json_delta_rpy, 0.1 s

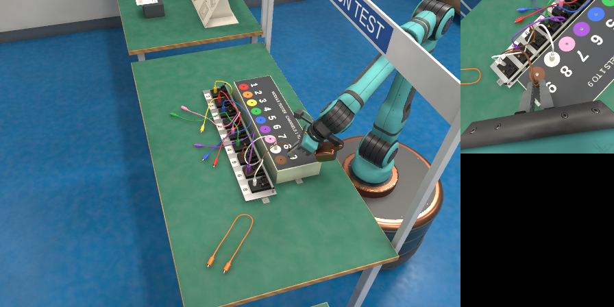R 547 220 923, 47 -24 -85, -46 -89 0, 11. Base. Camera 925 1175 1962, -11 -68 -72, -99 17 0

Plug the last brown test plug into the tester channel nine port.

{"arm": {"position": {"x": 8.2, "y": -4.4, "z": -1.0}, "grip": 0.00}}
